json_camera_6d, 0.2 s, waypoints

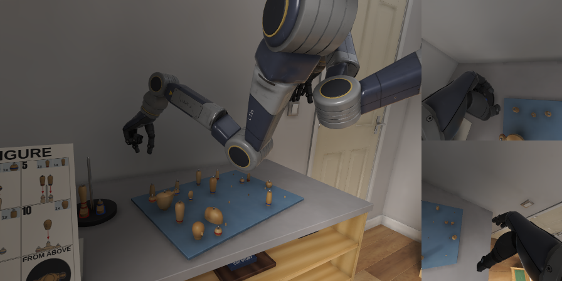R 322 -149 823, -4 97 22, -19 -22 96, 96, tips 15 -12 123, 21 106 124, 4 106 125, -13 107 122, -28 104 102. L -225 30 761, 4 96 27, 94 6 -35, 19, tips 15 -23 124, 16 -70 125, 6 -44 74, -10 -40 66, -21 -39 60. Base. Camera 394, 4 -97 -22
{"right": {"position": [0.322, -0.149, 0.823], "rotation": [-0.981, 0.007, -0.196, -0.193, -0.224, 0.955], "gripper": 0.096, "thumb": [0.015, -0.012, 0.123], "index": [0.021, 0.106, 0.124], "middle": [0.004, 0.106, 0.125], "ring": [-0.013, 0.107, 0.122], "little": [-0.028, 0.104, 0.102]}, "left": {"position": [-0.225, 0.030, 0.761], "rotation": [0.351, -0.264, 0.898, 0.936, 0.059, -0.348], "gripper": 0.019, "thumb": [0.015, -0.023, 0.124], "index": [0.016, -0.070, 0.125], "middle": [0.006, -0.044, 0.074], "ring": [-0.010, -0.040, 0.066], "little": [-0.021, -0.039, 0.060]}, "base": [0.000, 0.000, 0.000]}

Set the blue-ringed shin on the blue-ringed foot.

{"right": {"position": [0.322, -0.149, 0.822], "rotation": [-0.980, 0.006, -0.197, -0.193, -0.225, 0.955], "gripper": 0.096, "thumb": [0.015, -0.012, 0.123], "index": [0.021, 0.106, 0.124], "middle": [0.004, 0.106, 0.125], "ring": [-0.013, 0.107, 0.122], "little": [-0.028, 0.104, 0.102]}, "left": {"position": [-0.146, 0.029, 0.823], "rotation": [0.079, -0.321, 0.944, 0.995, -0.040, -0.097], "gripper": 0.019, "thumb": [0.015, -0.023, 0.124], "index": [0.015, -0.070, 0.125], "middle": [0.006, -0.044, 0.073], "ring": [-0.010, -0.041, 0.066], "little": [-0.021, -0.039, 0.060]}, "base": [0.001, 0.000, 0.000]}
